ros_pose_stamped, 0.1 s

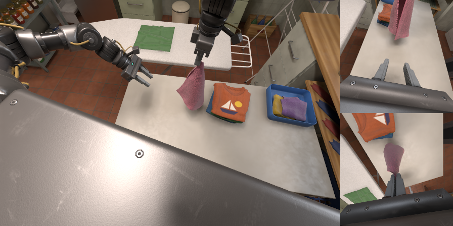R 528 74 1127, -3 9 -100, -100 -9 2, 3. L 487 278 971, 11 -70 -71, -99 -15 0, 40. Base. Camera 108 23 1529, 41 16 -90, 36 -93 0
right_pose: {position: {x: 0.5282, y: 0.0740, z: 1.1267}, orientation: {x: -0.735, y: 0.676, z: 0.041, w: 0.025}}
right_gripper: {position: 0.0026}
left_pose: {position: {x: 0.4873, y: 0.2776, z: 0.9714}, orientation: {x: 0.701, y: -0.602, z: 0.291, w: 0.249}}
left_gripper: {position: 0.0404}
base: {forward: 0.0000, left: 0.0000, turn_left: 0.000}

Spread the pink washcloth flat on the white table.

right_pose: {position: {x: 0.5284, y: 0.0736, z: 1.1270}, orientation: {x: -0.708, y: 0.704, z: 0.044, w: 0.029}}
right_gripper: {position: 0.0000}
left_pose: {position: {x: 0.4874, y: 0.2776, z: 0.9712}, orientation: {x: 0.701, y: -0.602, z: 0.290, w: 0.249}}
base: {forward: -0.0001, left: 0.0000, turn_left: 0.000}
